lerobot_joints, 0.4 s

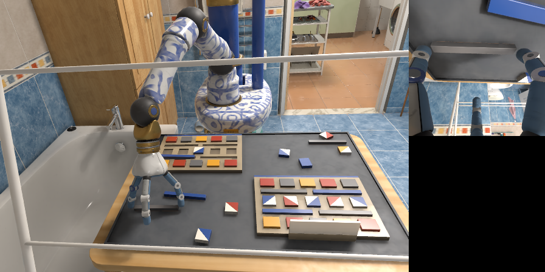R joints 12 48 -6 77 25 34 -99, 707 -142 50, 43 4 -90, 37 90 22, 136, tips 0 -85 146, 65 38 147, -58 33 149. Torso joints 471. Base. Camera 1232 100 593, -84 -14 -52, -12 99 -8
{"j1.pos": 12.2, "j2.pos": 47.8, "j3.pos": -6.0, "j4.pos": 77.1, "j5.pos": 24.8, "j6.pos": 33.5, "j7.pos": -98.8, "grip.pos": 95, "thumb_x.pos": 0.0, "thumb_y.pos": -84.7, "thumb_z.pos": 145.9, "index_x.pos": 65.5, "index_y.pos": 38.2, "index_z.pos": 146.7, "middle_x.pos": -58.2, "middle_y.pos": 33.2, "middle_z.pos": 148.6, "t1.pos": 470.9, "forward.pos": 0.0, "left.pos": 0.0, "turn_left.pos": 0.0}

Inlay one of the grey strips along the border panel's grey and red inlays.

{"j1.pos": 11.8, "j2.pos": 46.2, "j3.pos": -6.6, "j4.pos": 76.5, "j5.pos": 24.0, "j6.pos": 35.7, "j7.pos": -97.7, "grip.pos": 100, "thumb_x.pos": 0.0, "thumb_y.pos": -93.2, "thumb_z.pos": 140.4, "index_x.pos": 77.9, "index_y.pos": 45.5, "index_z.pos": 141.4, "middle_x.pos": -77.7, "middle_y.pos": 44.3, "middle_z.pos": 142.6, "t1.pos": 470.8, "forward.pos": 0.0, "left.pos": 0.0, "turn_left.pos": 0.0}
